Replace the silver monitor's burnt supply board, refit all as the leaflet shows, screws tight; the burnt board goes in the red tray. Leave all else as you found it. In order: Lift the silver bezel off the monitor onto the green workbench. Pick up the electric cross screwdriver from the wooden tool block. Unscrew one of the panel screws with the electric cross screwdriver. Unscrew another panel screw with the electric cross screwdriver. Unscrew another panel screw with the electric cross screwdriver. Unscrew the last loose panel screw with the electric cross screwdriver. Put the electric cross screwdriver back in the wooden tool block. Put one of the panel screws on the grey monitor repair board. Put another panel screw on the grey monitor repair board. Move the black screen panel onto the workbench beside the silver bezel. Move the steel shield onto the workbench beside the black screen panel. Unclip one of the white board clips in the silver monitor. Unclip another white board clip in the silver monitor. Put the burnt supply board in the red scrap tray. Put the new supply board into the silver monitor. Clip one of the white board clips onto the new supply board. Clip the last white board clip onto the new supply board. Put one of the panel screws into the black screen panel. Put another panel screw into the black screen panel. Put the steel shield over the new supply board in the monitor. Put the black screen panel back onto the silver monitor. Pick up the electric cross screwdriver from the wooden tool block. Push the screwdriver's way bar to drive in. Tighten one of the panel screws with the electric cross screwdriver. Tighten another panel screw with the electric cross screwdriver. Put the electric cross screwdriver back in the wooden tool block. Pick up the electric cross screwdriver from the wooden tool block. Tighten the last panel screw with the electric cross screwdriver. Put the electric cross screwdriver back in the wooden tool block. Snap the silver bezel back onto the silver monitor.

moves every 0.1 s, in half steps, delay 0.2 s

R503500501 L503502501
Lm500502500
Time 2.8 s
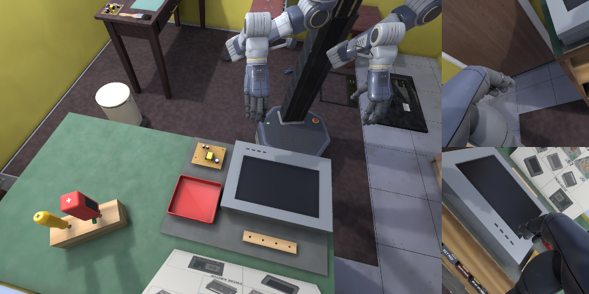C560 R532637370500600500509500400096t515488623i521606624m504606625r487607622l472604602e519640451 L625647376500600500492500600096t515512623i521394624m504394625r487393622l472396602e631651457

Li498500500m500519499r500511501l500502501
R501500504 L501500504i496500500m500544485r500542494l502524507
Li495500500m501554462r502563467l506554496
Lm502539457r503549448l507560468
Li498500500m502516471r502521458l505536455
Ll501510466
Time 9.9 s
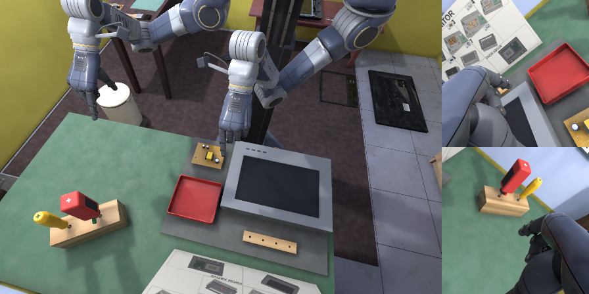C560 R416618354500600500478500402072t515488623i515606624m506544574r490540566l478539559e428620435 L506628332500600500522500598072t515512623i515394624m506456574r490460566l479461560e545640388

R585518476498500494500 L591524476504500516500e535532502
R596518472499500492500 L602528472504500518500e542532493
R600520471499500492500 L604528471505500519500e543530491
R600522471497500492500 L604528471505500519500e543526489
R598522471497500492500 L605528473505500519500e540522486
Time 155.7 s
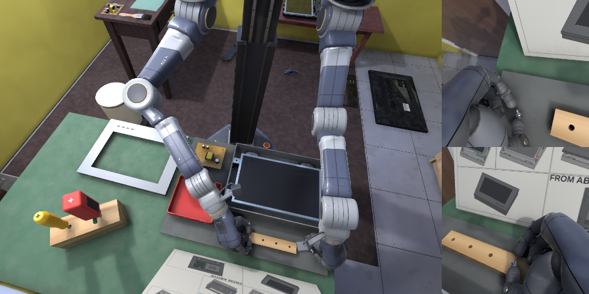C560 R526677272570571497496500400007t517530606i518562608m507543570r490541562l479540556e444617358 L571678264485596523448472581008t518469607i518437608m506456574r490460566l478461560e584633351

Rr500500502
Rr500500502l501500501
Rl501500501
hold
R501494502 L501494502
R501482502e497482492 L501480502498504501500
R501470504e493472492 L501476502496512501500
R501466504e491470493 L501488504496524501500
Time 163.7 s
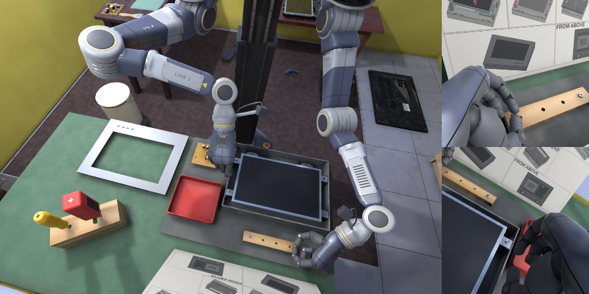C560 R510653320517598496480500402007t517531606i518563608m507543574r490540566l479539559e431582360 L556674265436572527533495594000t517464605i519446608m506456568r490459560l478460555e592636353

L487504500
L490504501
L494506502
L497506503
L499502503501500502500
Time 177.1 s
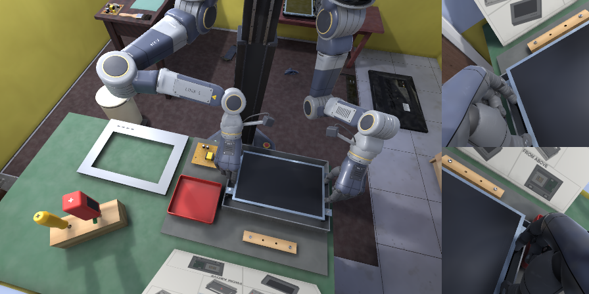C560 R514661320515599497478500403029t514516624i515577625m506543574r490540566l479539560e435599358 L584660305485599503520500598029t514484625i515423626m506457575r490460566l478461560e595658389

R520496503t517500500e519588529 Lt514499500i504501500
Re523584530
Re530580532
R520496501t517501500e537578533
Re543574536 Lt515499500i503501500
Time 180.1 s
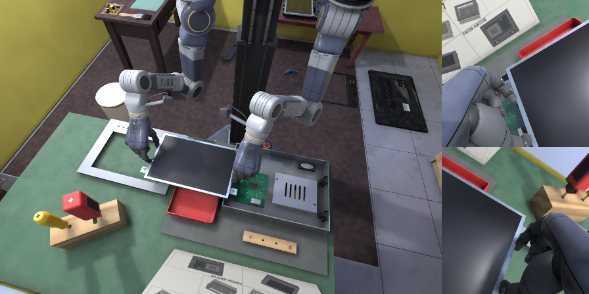C560 R441660337516599497478500403029t515516624i515577625m506543574r490540566l479539560e467660415 L511661320485599504522499598029t514484624i515423625m506457575r490460566l478461560e579655380

R423498521 L381494536i502501501
R422498520t518502500 L381494536
R422500520497498499500 L381494536
R422502520 L381494536t518497500
R430510519t517501499 L389500535
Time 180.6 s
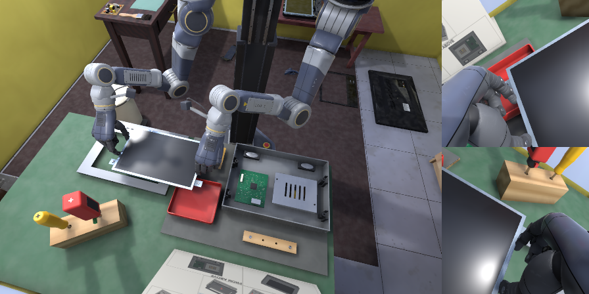C560 R413660343516599497478501403029t515516625i515577625m506543574r490540566l479539560e452656415 L483661327486599504522499597029t514484624i515423626m506457575r490460566l478461560e563647372

R457538511i503499501 L416528528
R488562502 L448552521t518497499e479490506
R510560499 L469550515i503501500
R519542495 L481534511i503501499
R523522494t516501499 L481512513
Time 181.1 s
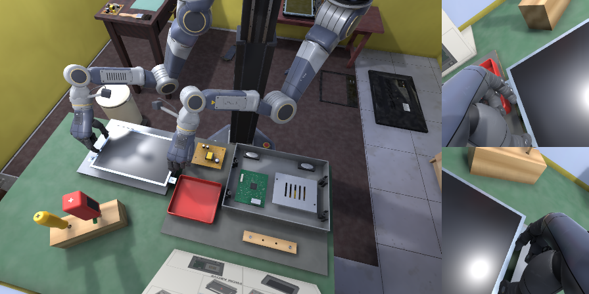C560 R393668348515599496477500403029t515517624i515578626m506543574r490540566l479539560e445652415 L463669331486599504523499597029t514484625i515423626m506457575r490460566l478461560e551641371

L481498513500502506500
R521504494 L481498513
Ri503498500 Lt517498499i502502500
Rt515501500
R519502495t515497500i503502500 L485498512t517501499i502498500
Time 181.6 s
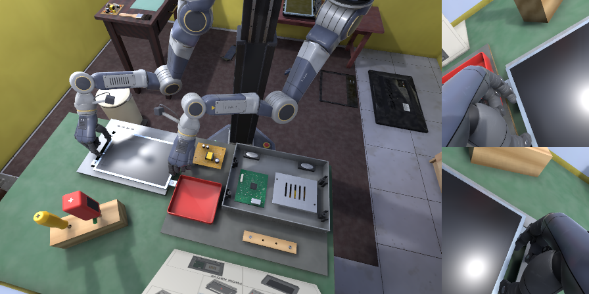C560 R393674348515599496477500403029t515517624i515578626m506543574r490540566l479539560e448653416 L463674331485599504523499597029t514483624i515422625m506457575r490460566l478461560e552642372

R508502497 L495498510t518502500i503498501
R498500501t515496500i503503500 L507496508i502497501
R496498501 L510496505t516503500i502497501
R497496503499500498500t511497499 L505496502i500498500
R501494502t508498499i498501499 L501492504t509501500i499500500
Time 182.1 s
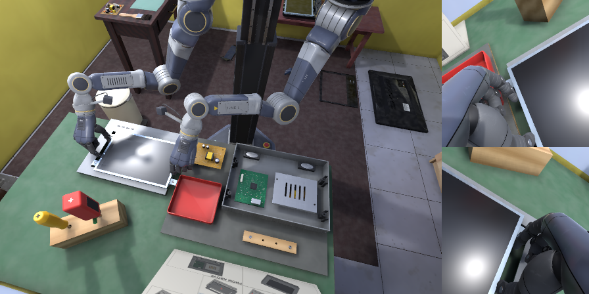C560 R392674348516599496478500402032t519514625i517579626m506543574r490540566l479539560e446653416 L464674332484599504524499597032t520486625i517420626m506457575r490460566l478461560e554643372

R503484501t506499500i498500500 L499484504t507501500i498500500
R504458501t505500500i498500500 L499466503t505501500
R508434499t503501500 L501446502t504501500
R526422495t502501500 L505426502t502500499
R550426491t502501500 L516420498t501500499
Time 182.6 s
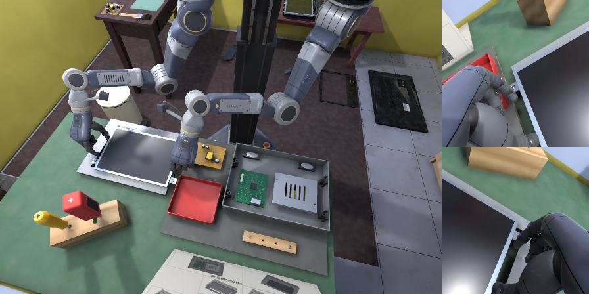C560 R391668348517599496478500402036t521511625i516580625m506543574r490540566l479539560e444652415 L465669332484599504524500597034t523487625i516419626m506457575r490460566l478461560e554643372

R575454484t496501500 L549448489t494499500
R596486478t493501500 L576480481t491499500
R606498477t494501500 L589496481t492499500
R606498477499500498500e545522501 L591500480
R604500477e541518502 L589502481
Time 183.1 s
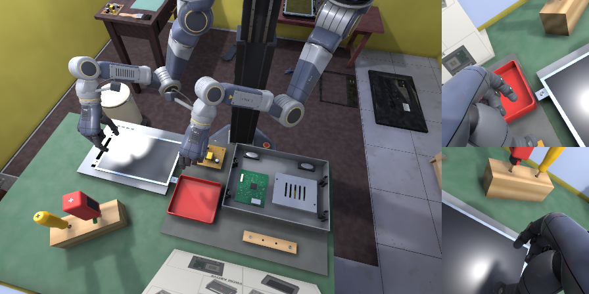C560 R409656344516599496478500402034t517513625i515580625m506543574r490540566l479539560e447653413 L476656329483598504523500597034t518487624i515419626m506457575r490460566l478461560e557643370

R602502476t499500500 L587500482500498500500
R604500475 L587500482
R606500477 L588502479
R606500477 L588502479500500500500e547516517
R604500475 L589502481
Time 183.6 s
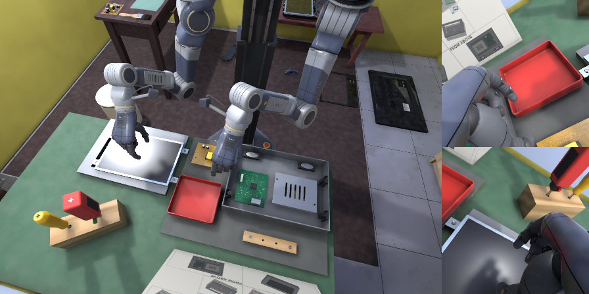C560 R438656337517598496478500402034t515513625i515580625m506543574r490540566l479539560e461659414 L501656323482598504523500597033t515486624i515419626m506457575r490460566l478461560e572652374

R604500475499498498500 L589502481
R604502477 L587502482
R604502477 L587502482
R604500477 L587502482501500502500
R604500477499500498500e477494472 L586500480
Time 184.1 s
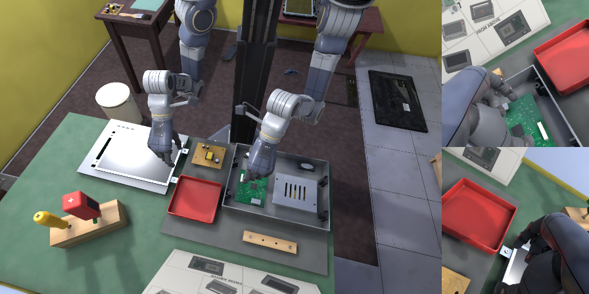C560 R467656330518598496479500402034t515513625i515580625m506543574r490540566l479539560e469660413 L525656317482598504523500597033t515486624i515419626m506457575r490460566l478461560e583656382

R604500475 L588500479
R602502476 L587502482
R604502477 L587502482500498500500
R604502477 L586500480
R602500476 L586500480
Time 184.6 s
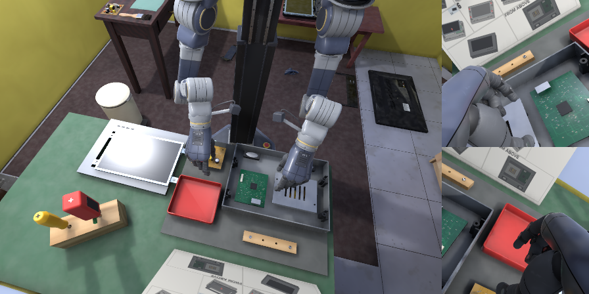C560 R496656323518598496479500402034t515513625i515580625m506543574r490540566l479539560e465659405 L549656312481598504523500597033t515486624i515419626m506457575r490460566l478461560e589658387

R602500476 L586502480
R602500476e518468415 L587502482
R603500478499500498500e529466420 L587502482
R599500479e539466431 L581500482
R581502482e538472446 L563500486
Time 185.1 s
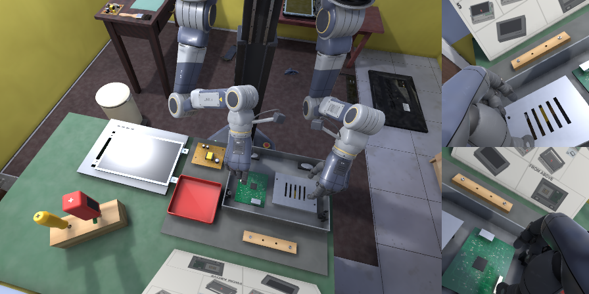C560 R525656316518598496479500402034t515513625i515580625m506543574r490540566l479539560e466652383 L573656306481598504522500598033t515486624i515419626m506457575r490460566l478461560e593658387

R557500488499500498500 L544500493
R528500496 L521500499500498500500
L504500501
R496502501499500498500 L497502503500500500500
hold
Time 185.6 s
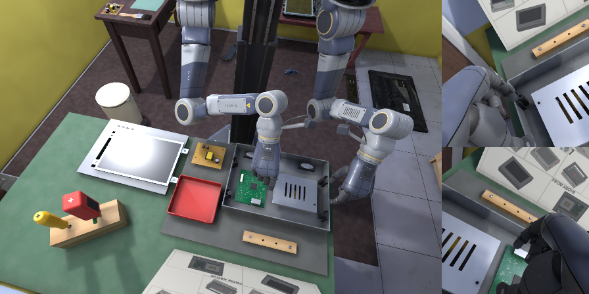C560 R541656313519598496478500402034t515513625i515580625m506543574r490540566l479539560e475646370 L586656303480598504521500598033t515486624i515419626m506457575r490460566l478461560e596656384

R498508501 L498508501
R503532501 L494530500
R504556501 L488554502
R502566499 L489566504
R504562499 L491562503
